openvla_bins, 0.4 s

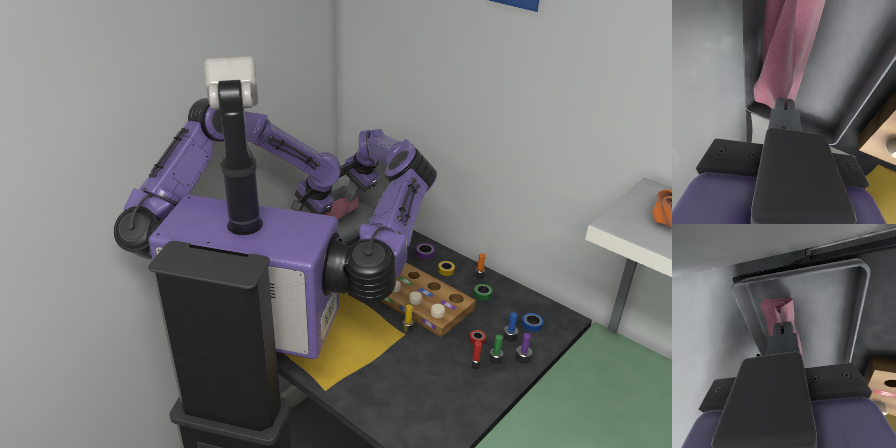R 45 -83 2017, -25 62 75, 66 67 -33, 2. L -81 -10 1914, -25 61 75, 66 67 -33, 2. Base. Camera 1159, -2 -82 -57

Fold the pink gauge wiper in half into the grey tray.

137 144 129 125 130 125 0 138 144 129 123 130 125 0 128 128 128
